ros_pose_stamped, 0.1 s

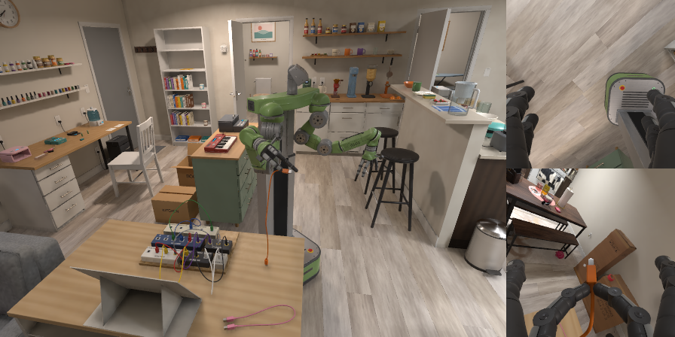R 546 -523 1317, 97 -5 -24, 13 -73 67, 126, tips 18 -84 143, 18 82 143, -18 10 146, -18 -8 146. L 363 385 945, 0 0 -100, 0 -100 0, 126, tips 18 74 147, 18 -74 147, -18 -74 147, -18 74 147. Base. Camera 1282 -1185 1775, -74 52 -43, 59 81 -4
right_pose: {position: {x: 0.5462, y: -0.5225, z: 1.3175}, orientation: {x: 0.739, y: 0.274, z: 0.565, w: 0.243}}
right_gripper: {position: 0.1261}
right_thumb: {thumb_x: 0.0182, thumb_y: -0.0837, thumb_z: 0.1427}
right_index: {index_x: 0.0184, index_y: 0.0819, index_z: 0.1430}
right_middle: {middle_x: -0.0184, middle_y: 0.0097, middle_z: 0.1459}
right_ring: {ring_x: -0.0184, ring_y: -0.0081, ring_z: 0.1456}
left_pose: {position: {x: 0.3629, y: 0.3846, z: 0.9453}, orientation: {x: -1.000, y: 0.000, z: 0.001, w: 0.000}}
left_gripper: {position: 0.1261}
left_thumb: {thumb_x: 0.0184, thumb_y: 0.0740, thumb_z: 0.1466}
left_index: {index_x: 0.0184, index_y: -0.0741, index_z: 0.1465}
left_middle: {middle_x: -0.0184, middle_y: -0.0741, middle_z: 0.1465}
left_ring: {ring_x: -0.0184, ring_y: 0.0741, ring_z: 0.1465}
base: {forward: 0.0000, left: 0.0000, turn_left: 0.000}

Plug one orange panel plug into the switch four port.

right_pose: {position: {x: 0.5391, y: -0.5325, z: 1.3543}, orientation: {x: 0.749, y: 0.202, z: 0.618, w: 0.127}}
right_gripper: {position: 0.1257}
right_index: {index_x: 0.0184, index_y: 0.0821, index_z: 0.1429}
right_middle: {middle_x: -0.0184, middle_y: -0.0063, middle_z: 0.1381}
right_ring: {ring_x: -0.0184, ring_y: 0.0069, ring_z: 0.1380}
left_pose: {position: {x: 0.3628, y: 0.3844, z: 0.9450}, orientation: {x: -1.000, y: 0.000, z: 0.000, w: 0.000}}
base: {forward: 0.0000, left: -0.0001, turn_left: 0.000}
